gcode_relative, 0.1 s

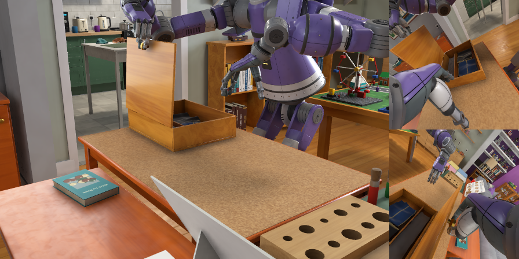R 547 -78 1121, 7 0 -100, 1 100 0, 9, tips 15 30 124, 16 62 125, 7 45 63, -11 43 56. L 349 218 978, 0 0 -100, -33 94 0, 96, tips 15 12 123, 21 -104 125, 4 -106 125, -13 -107 122. Base. Camera 1166 1122 1239, -54 -78 -30, -82 57 -1

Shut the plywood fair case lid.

T1 G91 G1 X-13.6 Y-0.1 Z-1.1 A-0.4 B-0.6 C0.0 S0.0
